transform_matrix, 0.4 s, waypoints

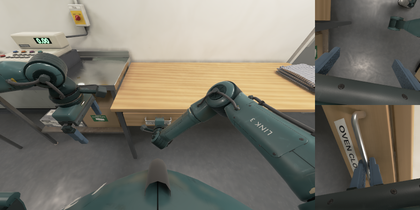R 543 -10 746, 89 0 -46, 46 0 89, 10. L 347 236 965, 4 -3 -100, -100 0 -4, 110. Base. Head 0 43. Camera 111 0 1283, 73 0 -68, 0 -100 0
right matrix: -0.002 0.459 0.888 0.543 1.000 -0.004 0.004 -0.010 0.006 0.888 -0.459 0.746; gripper: 0.010
left matrix: 0.001 -0.999 0.035 0.347 -1.000 -0.002 -0.031 0.236 0.031 -0.035 -0.999 0.965; gripper: 0.110
base: 0.000 0.000 0.000
head: 0.001 0.752

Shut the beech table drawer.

right matrix: 0.016 0.436 0.900 0.560 1.000 -0.020 -0.008 -0.011 0.014 0.900 -0.436 0.749; gripper: 0.000
left matrix: 0.002 -0.999 0.035 0.348 -1.000 -0.003 -0.031 0.236 0.031 -0.035 -0.999 0.965
